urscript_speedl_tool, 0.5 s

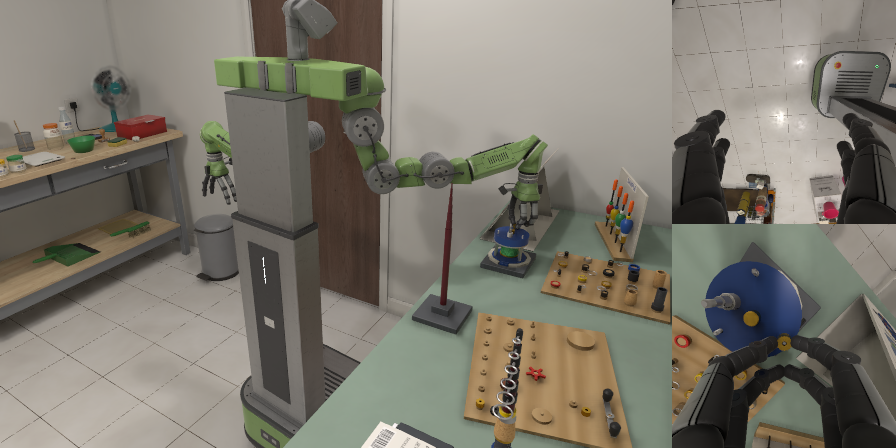R 596 693 1499, 0 100 0, -14 0 99, 13, tips 18 -13 146, 18 15 146, -18 6 144, -18 -6 144. L -478 696 1834, 0 100 0, 77 0 -63, 126, tips 18 74 147, 18 -74 147, -18 -74 147, -18 74 147. Base. Camera 820, -1 41 91, 100 3 0

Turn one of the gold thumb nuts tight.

speedl(in_tool([0.019, -0.032, 0.001, 0.00, -0.01, 2.18]), a=5) # right
rq_move(254) # right
set_thumb([0.000, 0.000, 0.000]) # right
set_index([0.000, 0.000, 0.000]) # right
set_middle([0.000, 0.000, 0.000]) # right
set_ring([0.000, 0.000, 0.000]) # right
speedl(in_tool([0.000, 0.000, 0.000, 0.00, 0.00, 0.00]), a=5) # left
rq_move(0) # left
set_thumb([0.000, 0.000, 0.000]) # left
set_index([0.000, 0.000, 0.000]) # left
set_middle([0.000, 0.000, 0.000]) # left
set_ring([0.000, 0.000, 0.000]) # left
set_base([0.000, 0.000, 0.000])
